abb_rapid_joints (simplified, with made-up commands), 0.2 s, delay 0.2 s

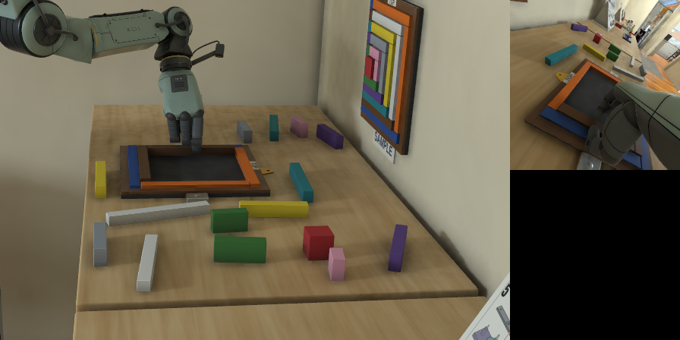R joints -87 10 81 -29 -107 129, 214 408 11, 3 15 -99, 71 -70 -8, 6, tips 22 37 129, 24 70 131, 8 54 76, -14 51 68. Torso joints 767. Base. Camera 1295 -821 542, -57 75 -33, 79 61 5
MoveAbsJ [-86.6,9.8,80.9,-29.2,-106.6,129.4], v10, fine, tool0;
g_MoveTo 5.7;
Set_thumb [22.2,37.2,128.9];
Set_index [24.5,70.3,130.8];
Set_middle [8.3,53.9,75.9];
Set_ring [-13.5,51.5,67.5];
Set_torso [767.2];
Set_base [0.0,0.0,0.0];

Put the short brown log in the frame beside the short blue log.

MoveAbsJ [-86.6,9.8,81.3,-29.2,-106.9,129.2], v10, fine, tool0;
g_MoveTo 7.4;
Set_thumb [22.2,36.2,128.9];
Set_index [24.5,71.3,130.8];
Set_middle [8.3,53.1,76.5];
Set_ring [-13.5,50.6,68.0];
